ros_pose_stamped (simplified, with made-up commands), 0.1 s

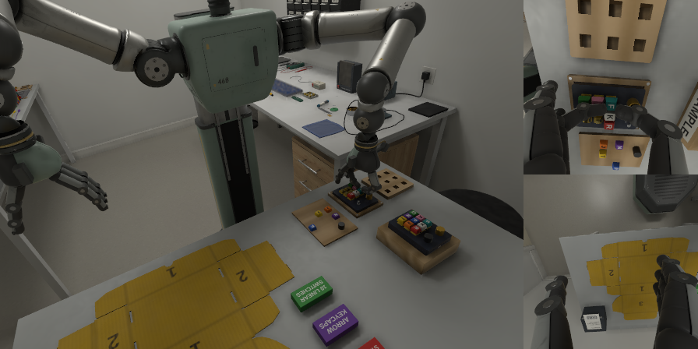R 420 -525 263, 0 0 -100, 0 100 0, 126, tips 0 -75 145, 23 74 147, 0 74 147, -23 74 147. L 485 199 35, 1 0 -100, 100 1 1, 10, tips 0 15 129, 23 -82 144, 0 -13 130, -23 -78 145. Base. Camera 998 -339 603, -76 33 -56, 46 88 -10
right_pose: {position: {x: 0.4202, y: -0.5251, z: 0.2625}, orientation: {x: 0.000, y: -1.000, z: -0.001, w: 0.000}}
right_gripper: {position: 0.1261}
right_thumb: {thumb_x: 0.0000, thumb_y: -0.0753, thumb_z: 0.1451}
right_index: {index_x: 0.0230, index_y: 0.0736, index_z: 0.1467}
right_middle: {middle_x: 0.0000, middle_y: 0.0736, middle_z: 0.1467}
right_ring: {ring_x: -0.0230, ring_y: 0.0736, ring_z: 0.1467}
left_pose: {position: {x: 0.4854, y: 0.1995, z: 0.0354}, orientation: {x: 0.703, y: 0.711, z: 0.001, w: 0.003}}
left_gripper: {position: 0.0098}
left_thumb: {thumb_x: 0.0000, thumb_y: 0.0146, thumb_z: 0.1285}
left_index: {index_x: 0.0230, index_y: -0.0819, index_z: 0.1438}
left_middle: {middle_x: 0.0000, middle_y: -0.0129, middle_z: 0.1304}
left_ring: {ring_x: -0.0230, ring_y: -0.0778, ring_z: 0.1448}
base: {forward: 0.0000, left: 0.0000, turn_left: 0.000}

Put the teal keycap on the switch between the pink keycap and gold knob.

right_pose: {position: {x: 0.4202, y: -0.5249, z: 0.2627}, orientation: {x: 0.000, y: -1.000, z: 0.000, w: 0.000}}
left_pose: {position: {x: 0.4853, y: 0.1995, z: 0.0346}, orientation: {x: 0.703, y: 0.711, z: 0.000, w: 0.002}}
left_gripper: {position: 0.0177}
left_thumb: {thumb_x: 0.0000, thumb_y: 0.0191, thumb_z: 0.1290}
left_index: {index_x: 0.0230, index_y: -0.0825, index_z: 0.1436}
left_middle: {middle_x: 0.0000, middle_y: -0.0169, middle_z: 0.1305}
left_ring: {ring_x: -0.0230, ring_y: -0.0783, ring_z: 0.1447}
